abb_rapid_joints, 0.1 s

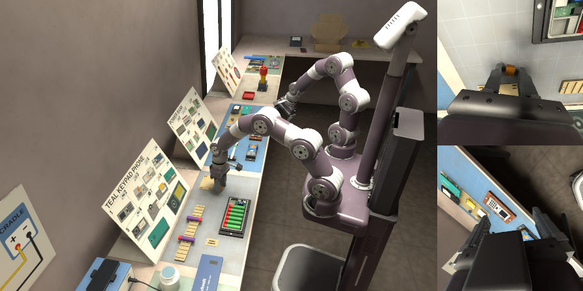R joints 29 -5 33 110 0 18 88, 401 -376 945, 35 -19 -91, -82 41 -40, 94. L joints -6 34 26 79 0 42 4, 507 144 821, -1 0 -100, 3 100 0, 36. Torso joints 622. Base. Camera -9 1114 1795, 39 -73 -56, -89 -46 -2
T_ROB_R: MoveAbsJ [28.9,-5.3,33.2,110.0,0.4,18.1,87.5], vmax, fine, tool0;
T_ROB_R: g_MoveTo 94.0;
T_ROB_L: MoveAbsJ [-5.6,34.3,25.9,78.5,0.3,41.6,3.6], vmax, fine, tool0;
T_ROB_L: g_MoveTo 35.8;
Set_torso [622.5];
Set_base [0.0,0.0,0.0];

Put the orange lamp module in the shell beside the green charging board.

T_ROB_L: MoveAbsJ [-5.8,34.1,26.0,78.7,0.0,41.3,3.9], vmax, fine, tool0;
Set_base [0.1,0.1,0.0];
